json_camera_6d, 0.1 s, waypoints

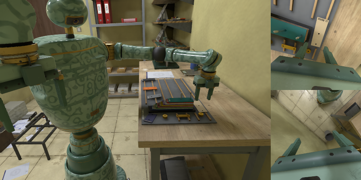R -223 51 362, 5 92 40, 56 -35 75, 110. L 353 40 817, 2 88 47, 100 -5 4, 54. Base. Camera 463, -5 -92 -40
{"right": {"position": [-0.223, 0.051, 0.362], "rotation": [-0.825, -0.189, 0.533, 0.564, -0.351, 0.748], "gripper": 0.110}, "left": {"position": [0.353, 0.040, 0.817], "rotation": [-0.056, -0.468, 0.882, 0.998, -0.047, 0.039], "gripper": 0.054}, "base": [0.000, 0.000, 0.000]}

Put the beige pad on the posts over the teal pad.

{"right": {"position": [-0.223, 0.051, 0.361], "rotation": [-0.824, -0.189, 0.533, 0.564, -0.351, 0.748], "gripper": 0.110}, "left": {"position": [0.354, 0.053, 0.822], "rotation": [-0.050, -0.468, 0.883, 0.998, -0.053, 0.028], "gripper": 0.054}, "base": [0.000, 0.000, 0.000]}
